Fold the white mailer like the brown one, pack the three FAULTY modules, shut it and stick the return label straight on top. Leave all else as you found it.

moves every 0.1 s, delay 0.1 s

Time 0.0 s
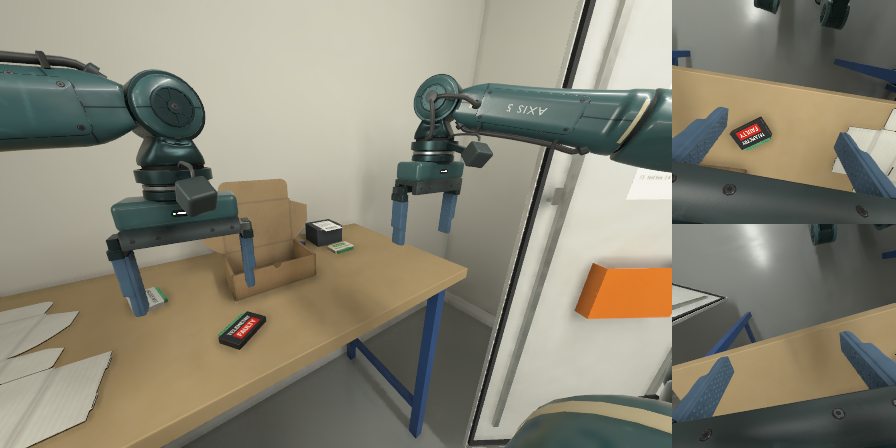C517 R542536345500600500413500451110e596502299 L458545314500600499413500451110e414502254 E470518

hold
E508503
E530511
E561523
E594535
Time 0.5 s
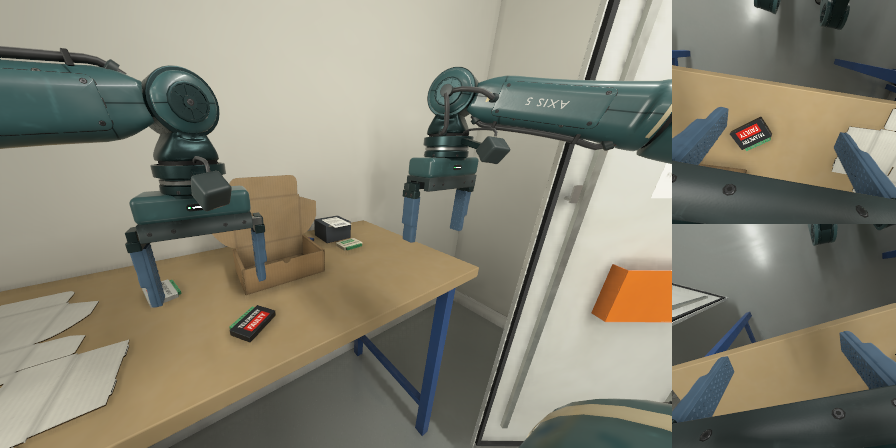C519 R550535342500600500409500458110e601501292 L464545316500600499410500457110e416501260 E474519

E622545
E640552
E647554
E642553
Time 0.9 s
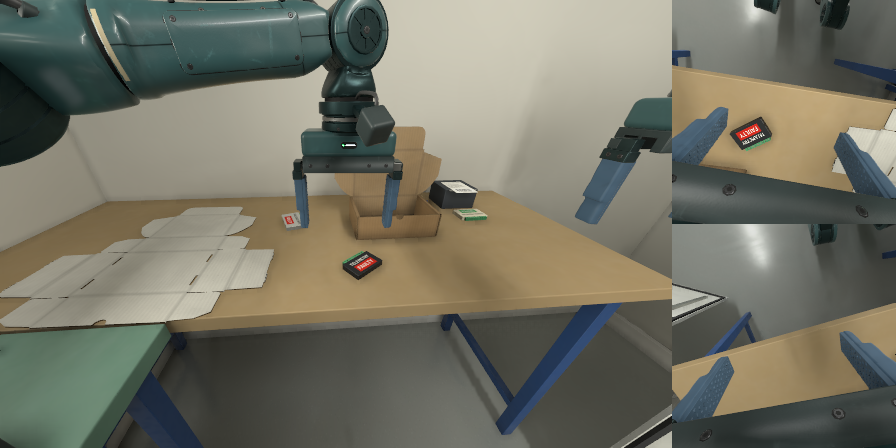C530 R601531303500600500400500509110e620497234 L513541324500600500400500508110e444497299 E504530

E627547
E600537
E566524
hold
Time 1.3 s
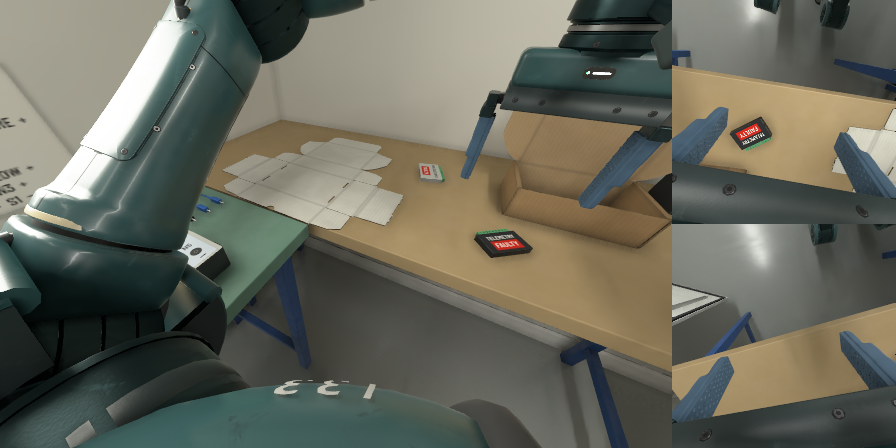C541 R625527244500600500419500558110e606493175 L560536306499600500418500558110e488493320 E534541

hold
hold
hold
hold
hold
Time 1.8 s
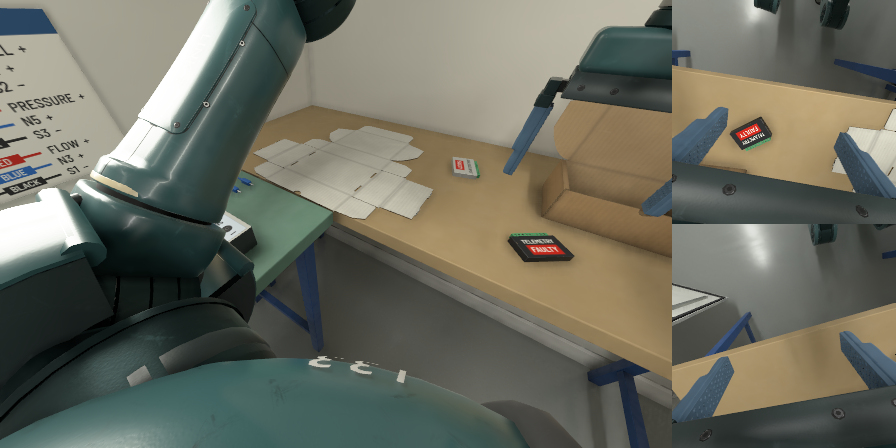C543 R626526234500600500424500564110e602492167 L566536301499600500423500564110e495492321 E539543

hold
R500498500 L500498500
R500493500e500493500 L500493500e500493500
R500487500e500486500 L500487500e500486500
R500481500e500481500 L500481500e500481500
R500477500e499479501 L500477500e500479499
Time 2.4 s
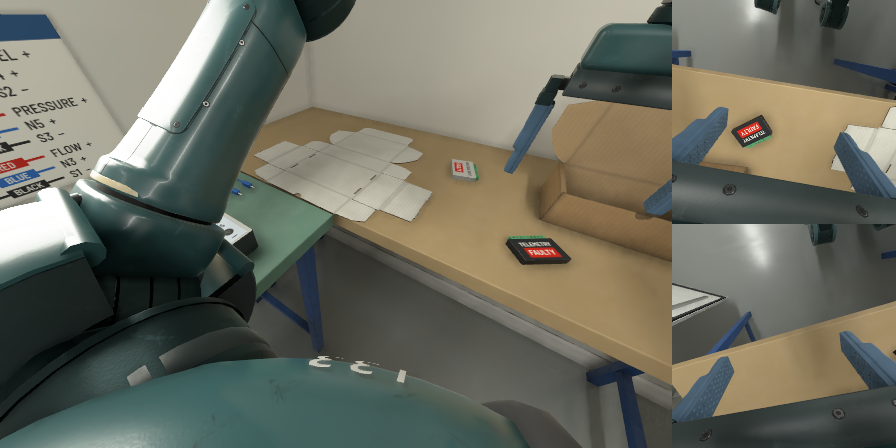C543 R626526234500600500424500564110e601492167 L566536301499600500423500564110e495492321 E539543

R500475500e499478501 L500475500e500478499
R500478500e500479500 L500478500e500479500
R500478500e500479500 L500478500e500479500
R500479500e500479500 L500479500e500479500
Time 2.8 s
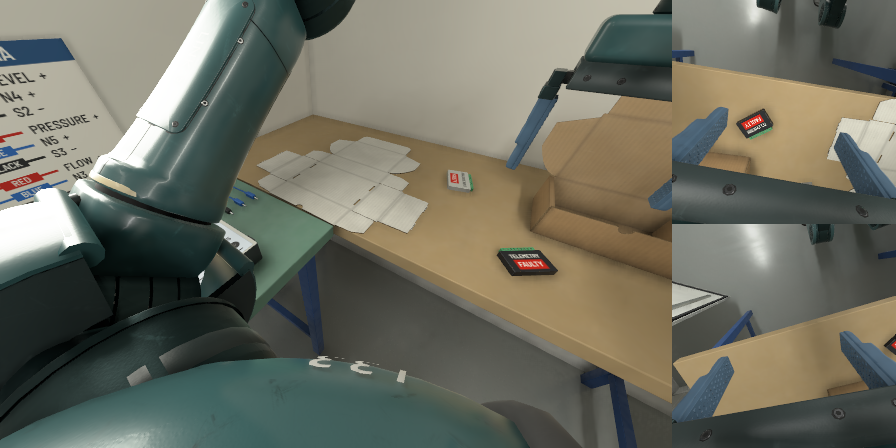C543 R626525234500600500424500564110e601492167 L566534301500600500423500564110e495492321 E539543

R500479500e500479500 L500479499e500479500
R500480500e500480500 L500480500e500480500
R500481500e500480500 L500481500e500480500
R500481500e500480500 L500481500e500480500
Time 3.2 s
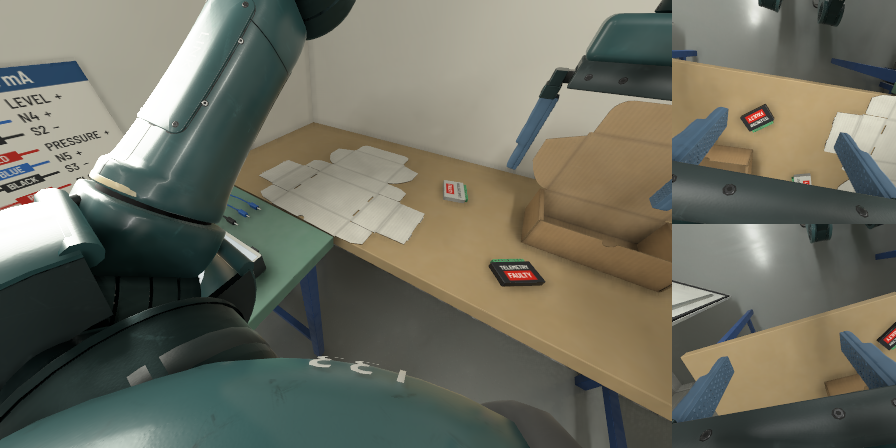C543 R626524234500600500424500564110e601491167 L566534301499600500423500564110e495492320 E539543

R500480500e500480500 L500480500e500480500
R500481500e500481500 L500481500e500481501
R500481500e500481500 L500481500e500481500
R500482500e500481499 L500482500e500481500
